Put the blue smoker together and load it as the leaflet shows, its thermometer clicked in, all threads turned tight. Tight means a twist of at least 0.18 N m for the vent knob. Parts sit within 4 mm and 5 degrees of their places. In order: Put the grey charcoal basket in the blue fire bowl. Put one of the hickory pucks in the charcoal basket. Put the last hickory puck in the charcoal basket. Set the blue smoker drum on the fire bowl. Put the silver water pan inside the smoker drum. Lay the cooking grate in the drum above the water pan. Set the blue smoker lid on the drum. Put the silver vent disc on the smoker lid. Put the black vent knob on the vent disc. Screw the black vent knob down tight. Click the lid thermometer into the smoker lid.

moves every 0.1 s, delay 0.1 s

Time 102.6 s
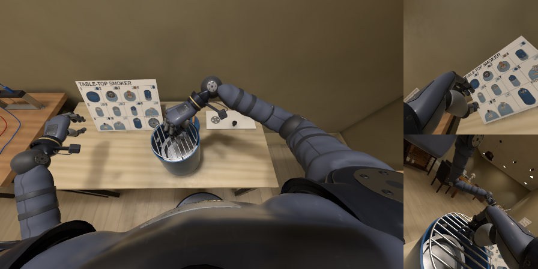C559 R474611315466591478424459449000t515544623i521552625m504547624r488546621l473549610e578596314 L372619332490582557515558420022t515472624i521434626m504434625r488433621l473432609e405619214 E490560

hold
hold
hold
R500504500
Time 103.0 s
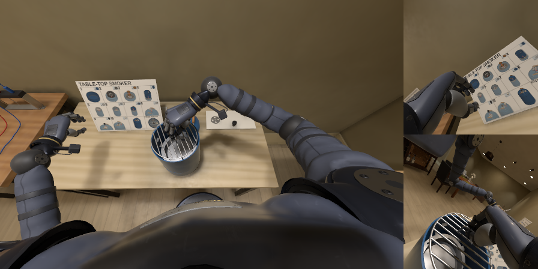C559 R473612315466591478424459449000t515544623i521552625m504547624r488546621l473549610e578596314 L372619332490582557515558420022t515472624i521434626m504434625r488433621l473432609e405619214 E490560

R500510501
R500518501
R500523500
R500524500
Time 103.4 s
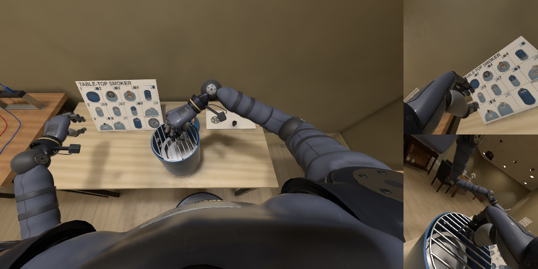C559 R473617316466591478424459449000t515544623i521552625m504547624r488546621l473549610e578599312 L372619332490582557515558420022t515472624i521434626m504434625r488433621l473432609e404619214 E490560

R500522500
R501516500
R501511500t501511495i499493497m501498499r500499500
R500505500t500504499i500498499m500499500r500499500
